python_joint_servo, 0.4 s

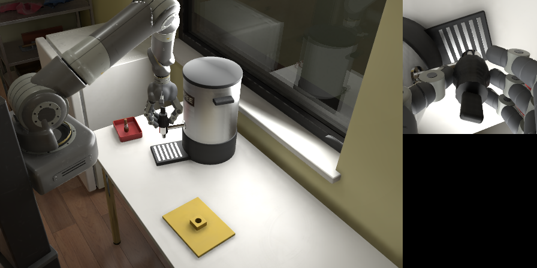R joints 13 60 37 98 -66 48 -91, 602 139 193, 0 -1 -100, -66 75 -1, 39, tips 0 -30 176, 30 27 177, 0 32 178, -30 27 177. Torso joints 930. Camera -319 -866 1163, 60 52 -61, 67 -74 3
arm.servo_j([0.232, 1.050, 0.646, 1.713, -1.150, 0.835, -1.592])
arm.gripper.move(0.039)
arm.move_thumb(0.000, -0.030, 0.176)
arm.move_index(0.030, 0.027, 0.177)
arm.move_middle(0.000, 0.032, 0.178)
arm.move_ring(-0.030, 0.027, 0.177)
torso.move(0.930)

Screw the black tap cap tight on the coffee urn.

arm.servo_j([0.166, 1.010, 0.555, 1.714, -1.017, 0.778, -1.131])
arm.gripper.move(0.024)
arm.move_thumb(0.000, -0.021, 0.173)
arm.move_index(0.030, 0.024, 0.177)
arm.move_middle(0.000, 0.023, 0.177)
arm.move_ring(-0.030, 0.024, 0.177)
torso.move(0.929)
